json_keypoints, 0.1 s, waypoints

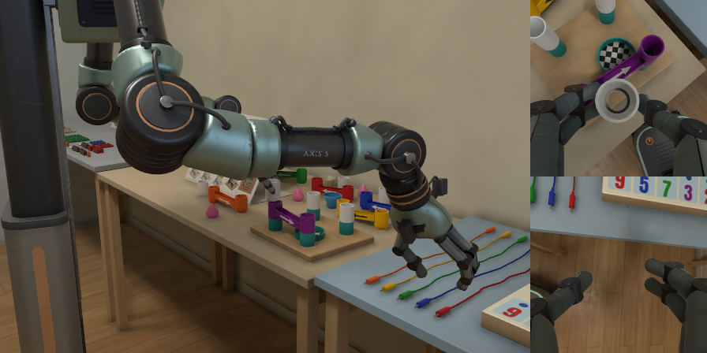R 491 -428 198, 46 5 -88, 44 -88 18, 55, tips 0 -37 145, 12 35 147, -12 36 146. L 440 234 164, 46 -18 -87, -37 -93 0, 32, tips 0 25 145, 12 -25 147, -12 -25 146. Base. Camera -13 -1076 566, 30 92 -26, 95 -32 -1
{"right": {"points": [435.3, -433.9, 304.3, 474.6, -394.5, 191.6, 507.4, -460.7, 204.9], "thumb": [0.0, -36.6, 145.3], "index": [11.5, 35.4, 146.6], "middle": [-11.5, 35.8, 146.5]}, "left": {"points": [384.2, 255.8, 268.3, 430.0, 209.5, 164.1, 449.4, 258.3, 164.2], "thumb": [0.0, 24.8, 145.2], "index": [11.5, -25.0, 146.7], "middle": [-11.5, -24.6, 146.5]}, "base": [0.0, 0.0, 0.000]}

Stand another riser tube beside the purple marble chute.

{"right": {"points": [435.7, -434.6, 304.5, 474.3, -394.5, 191.8, 507.1, -460.9, 204.5], "thumb": [0.0, -36.0, 145.3], "index": [11.5, 35.6, 146.6], "middle": [-11.5, 36.1, 146.5]}, "left": {"points": [397.7, 232.1, 274.7, 442.6, 188.3, 170.7, 459.8, 221.8, 170.8], "thumb": [0.0, 13.3, 141.7], "index": [11.5, -15.3, 144.5], "middle": [-11.5, -16.5, 144.7]}, "base": [-0.1, 0.4, 0.000]}
